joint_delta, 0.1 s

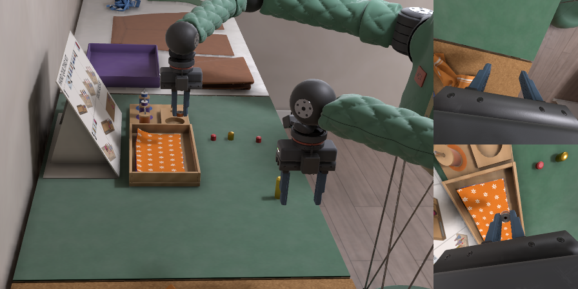R joints 94 43 -94 102 93 -88 -25, 786 -177 119, -1 0 -100, -99 11 1, 18. L joints 100 73 -93 118 -84 94 -52, 649 430 182, 0 0 -100, -99 11 0, 59. Torso joints 569. Camera 1134 1622 891, -22 -88 -43, -97 22 6

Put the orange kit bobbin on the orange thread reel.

R494514503475494498461494 L497500498501497496500500 T504
